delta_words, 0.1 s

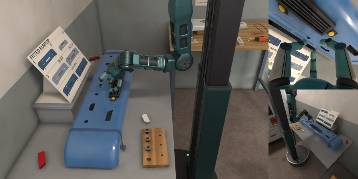R -180 661 1023, -52 85 9, -2 9 -100, 42, tips 0 -29 153, 26 15 152, -25 14 152. Base. Camera 845, -3 56 83, 100 6 0

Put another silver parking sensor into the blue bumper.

R right 17 down 1 near 64 tipnear 2 ccw 10 tipleft 4 close 1t500500500i499500500m500500500 B500500500
